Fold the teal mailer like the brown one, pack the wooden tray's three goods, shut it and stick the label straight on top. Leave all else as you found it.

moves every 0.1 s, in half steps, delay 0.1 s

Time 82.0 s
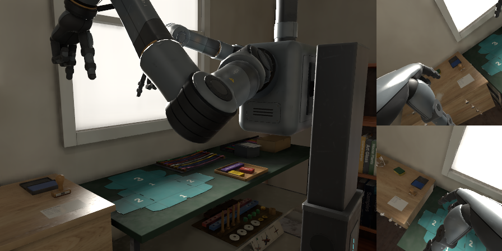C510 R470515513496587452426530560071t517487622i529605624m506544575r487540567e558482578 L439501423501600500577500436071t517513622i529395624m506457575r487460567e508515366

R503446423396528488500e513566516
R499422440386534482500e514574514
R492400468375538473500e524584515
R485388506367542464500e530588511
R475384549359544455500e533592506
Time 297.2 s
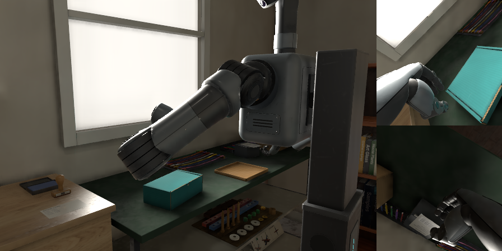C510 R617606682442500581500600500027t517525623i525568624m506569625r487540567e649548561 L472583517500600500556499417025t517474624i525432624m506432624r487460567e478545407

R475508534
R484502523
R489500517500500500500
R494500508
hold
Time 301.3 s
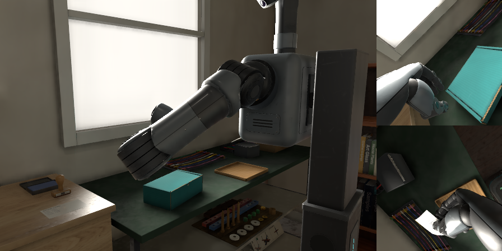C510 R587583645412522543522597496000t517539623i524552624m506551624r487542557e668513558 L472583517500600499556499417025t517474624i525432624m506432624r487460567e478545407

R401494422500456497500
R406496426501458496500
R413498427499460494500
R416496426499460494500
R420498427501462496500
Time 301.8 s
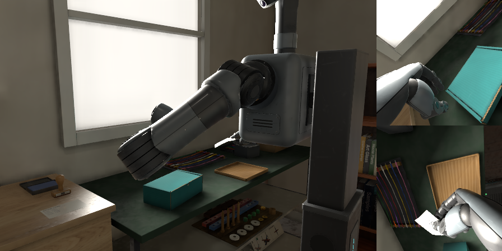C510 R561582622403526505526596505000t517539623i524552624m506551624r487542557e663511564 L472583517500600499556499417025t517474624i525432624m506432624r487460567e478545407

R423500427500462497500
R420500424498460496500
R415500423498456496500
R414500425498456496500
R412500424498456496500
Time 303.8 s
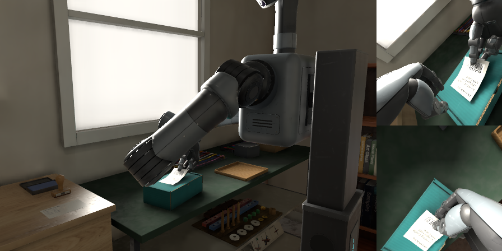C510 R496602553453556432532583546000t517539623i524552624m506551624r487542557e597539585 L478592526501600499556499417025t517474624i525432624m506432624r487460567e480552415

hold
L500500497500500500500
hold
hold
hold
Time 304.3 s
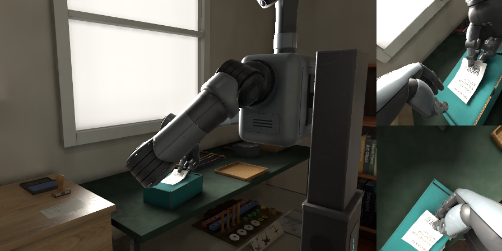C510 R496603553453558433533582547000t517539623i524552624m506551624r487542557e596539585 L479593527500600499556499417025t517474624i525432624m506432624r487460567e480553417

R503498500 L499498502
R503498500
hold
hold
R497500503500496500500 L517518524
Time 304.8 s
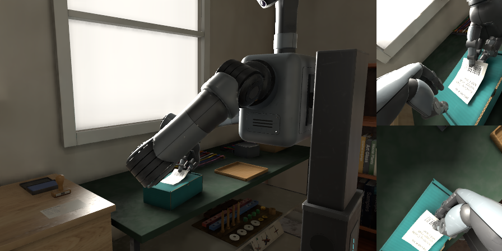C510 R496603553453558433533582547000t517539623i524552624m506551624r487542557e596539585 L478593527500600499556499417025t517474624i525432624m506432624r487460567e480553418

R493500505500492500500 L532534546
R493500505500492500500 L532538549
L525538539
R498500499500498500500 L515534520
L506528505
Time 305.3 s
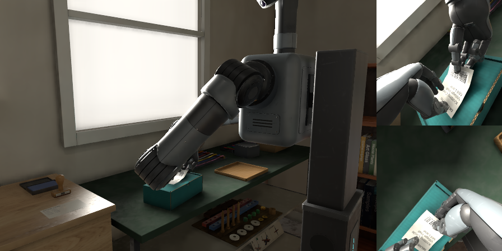C510 R495603554456558431530582549000t517539623i524552624m506551624r487542557e595539585 L485602538500600499556499417025t517474624i525432624m506432624r487460567e484559428

L500522500
R500500500 L500518500
L501514498
Li500498501
hold
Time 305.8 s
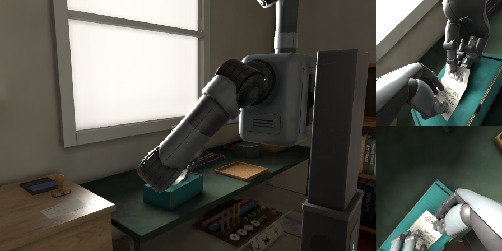C510 R495603554457558431530582549000t517539623i524553624m506551624r487542557e594539584 L485605538500600500556500417025t517474624i525434624m506432624r487460567e485560428

hold
L500518497i500497501
L500522497
Li500496501
hold
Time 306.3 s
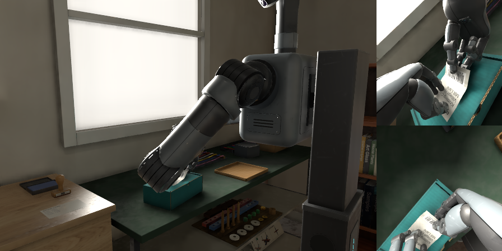C510 R495603554457558431530582549000t517539623i524553624m506552625r487542557e594539584 L485605538500600501556501417025t517475624i525434624m506432624r487460567e485560428

Lt500499500i500495502
hold
R499498504501500498500t502508498i500497499m500496498 Li500494502
R499492502512500492500t501503499i500499499m500499499 L501522496
R499488502521500486500t500499500i500501500m500501500 Lt500498500i501493502
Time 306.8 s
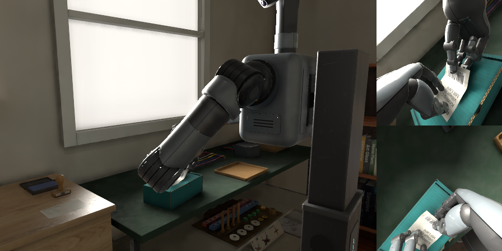C510 R495603554457559432531581550000t517539624i524553625m506552625r487542557e594539585 L485605538500600501556501417025t517475624i525435624m506432624r487460567e485560428

R497490503517500488500t500498500i500501500m500501500
Rt500497500i500501500m500501500 Li501492502
Rt500497500i500502499m500502499
Rt500494500i501505499m500506499r500499502 Li501492501
R499498507t500494500i501508499m500509499r500499505 Li501491501
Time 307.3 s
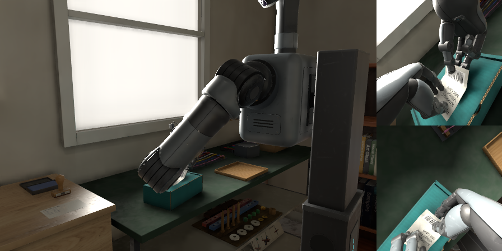C510 R495602553461568438536573558006t517535623i525558625m506557625r487542557e589536585 L485604538500600502556502417025t517474624i525434625m506432624r487460567e485560428

Ri501507499m500509499r500498506
Ri500505499m500506499r500499506
Rm500501500r500499505
Rm500498500
Ri500499500m500497500r500500502 Lt500501499
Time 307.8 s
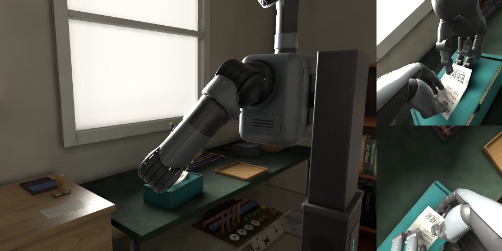C510 R495601553461568438536573558018t517531623i525566624m506566624r487540565e589536585 L485605538500600502556501417025t517473624i525432624m506432624r487460567e485560428

Ri500498500m500497500
Ri500497501m500497500 Lt500501500
R502500510
R504498514 Lt500499500i500498501m500501500
R506498512 Lt500495499i500501500m500503499r500500498
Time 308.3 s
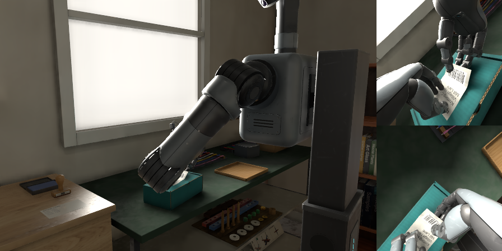C510 R496601555461568438536573558015t517531623i525563625m506562625r487540566e590535586 L485605538500600502556502417025t517474623i525432624m506432624r487460567e485560428

R504498511m500501500 Li500502500r500500497
Lr500500497
Lr500500497
Lr500500497
Lt500499500m500499500r500500497
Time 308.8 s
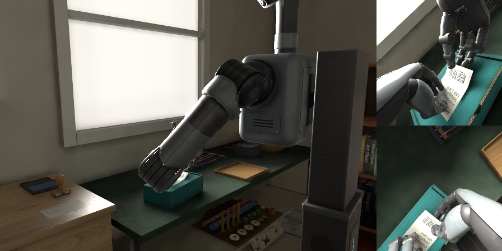C510 R496600556461568438536573558016t517531623i525563625m506563625r487540566e591535586 L485605539500600502556502417020t517470622i525433624m506435623r487460562e485560428

Lt500501500i500499500r500499498
Lt500502501m500498501
R496502502 Lt500503501r500499501
Lt500502501
Lr500500501
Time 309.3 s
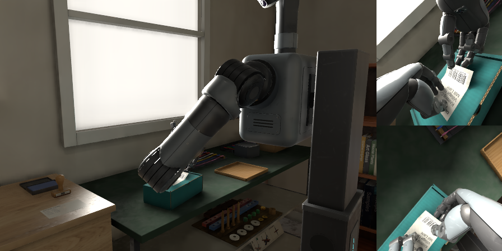C510 R496600556461568438536573558016t517531623i525563625m506563625r487540566e591535586 L485605539500600501556501417020t517470623i525433623m506434624r487459561e485560428

hold
hold
R506498512
R514490527 Li500499501
R529472550
R541454570
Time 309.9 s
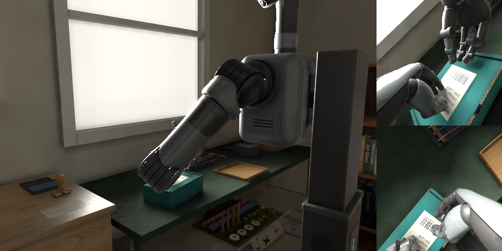C510 R498599560461568438536573558016t517531623i525563625m506563625r487540566e593534587 L485605539500600501556501417020t517470623i525433624m506434624r487459562e485560428

R548438580 Lt500503501r500500501
R550430582 L499518494
R541438567 L501502496t500504501i500498501r500501502
R529452550 L504488501e491492508
R514474527 L517486524i500500501m500499500r500501504
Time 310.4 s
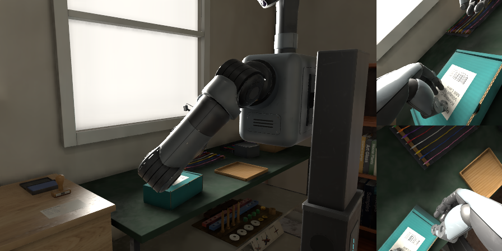C510 R511582579461568438536573558016t517531623i525563625m506563625r487540566e607523591 L486604538500600500556500417024t517473624i525432625m506433624r487459563e485560428

L527494543i500501500
L525508533
hold
L500504500
hold
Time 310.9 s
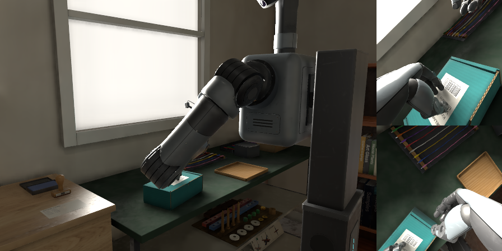C510 R512580582461568438536573558016t517531623i525563625m506563625r487540566e609521591 L490604545500600499556499417025t517474624i525432625m506432624r487460567e486561436

hold
hold
R503500500 L503512503
R504500498 L504522501
L506520499
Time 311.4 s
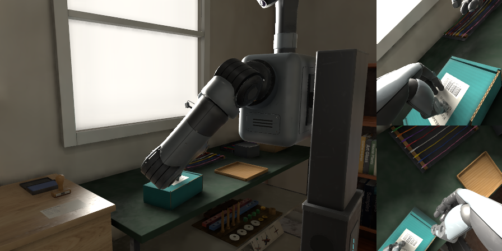C510 R512580581461568438536573558016t517531623i525563625m506563625r487540566e610521591 L490605545499600500557501418024t517474624i525434624m506433624r487460567e486561436

L505520497i500498501m500499501
R500502503 Lt500501500i500498501
hold
L504516498i500497501
L506502499t500501500
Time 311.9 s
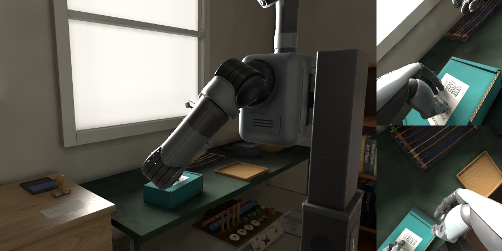C510 R512580581461568438536573558016t517531623i525563625m506563625r487540566e610521591 L490605545499600501557501418024t517474624i525434624m506433624r487460567e486562435

L509488505i500496501
L520486526
L529494544i500501500
L523514535
L510528516
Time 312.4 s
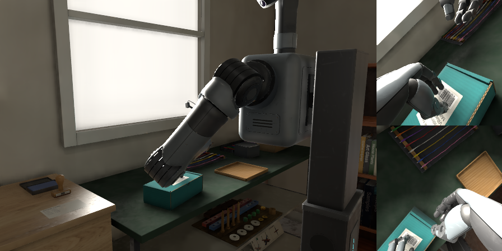C510 R512580581461568438536573558016t517531623i525563625m506563625r487540566e610521591 L495603551500600499556499417027t517475624i526431625m506432625r487460567e488562441

L503524503
Li500498500
L503520497m500499500
Li500498500
L503514497t500503500i501494501m500496501
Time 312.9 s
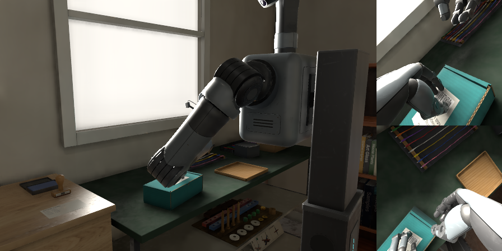C510 R513580581461568438536573558016t517531623i525563625m506563625r487540566e610521591 L495605553499600501557501418025t517475623i525434624m506433624r487460567e489563443

L499488492t500509500i501487501m500489501e490492497
L494456488t500517500i502479501m500481501e481486495
L485434480t500516500i502482500m500483500e477482487
L477432465t500510500i501492500m500491500
L463436441i500499500m500498500
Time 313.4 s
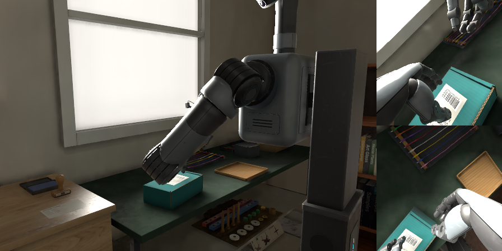C510 R512580582461568438536573558016t517531623i525563625m506563625r487540566e610521591 L493595549500600500556500417061t517491624i527413625m506414625r487460567e486561442

L448442422i500502500m500501500
L436446407
L431448400e478458397
R500500500 L434454403t500499500e484450396
L444462413
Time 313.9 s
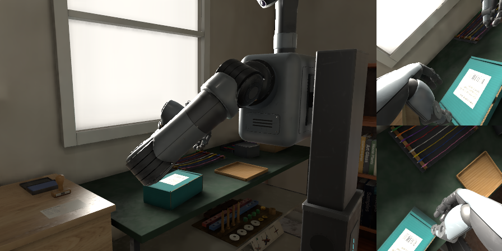C510 R512580581461568438536573558016t517531623i525563625m506563625r487540566e610521591 L478580526500600500556500417062t516493624i527414625m506414625r487460567e480553421

L456472433
L471482456
L486492479
hold
L499500502
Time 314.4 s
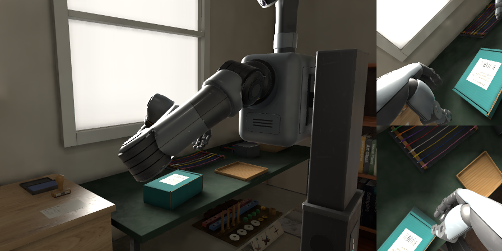C510 R512580581461568438536573558016t517531623i525563625m506563625r487540566e610521591 L469575513501600499556499417062t516492624i527414625m506414625r487460567e480544404

hold
hold
hold
hold
hold
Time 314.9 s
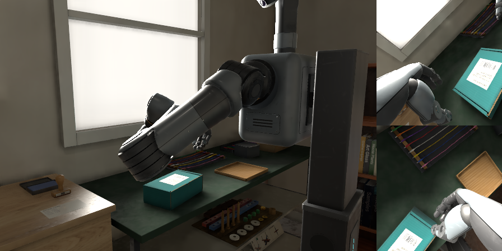C510 R512580581461568438536573558016t517531623i525563625m506563625r487540566e610521591 L469575513500600499556499417062t516492624i527414625m506414625r487460567e479544404

hold
hold
hold
hold
hold
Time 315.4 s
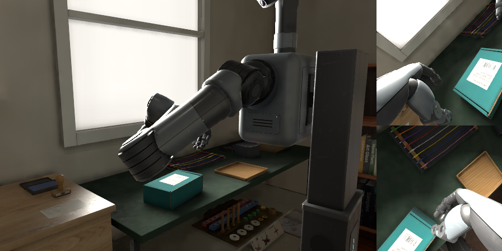C510 R512580581461568438536573558016t517531623i525563625m506563625r487540566e610521591 L469575513500600499556499417062t516492624i527414625m506414625r487460567e479544404

done
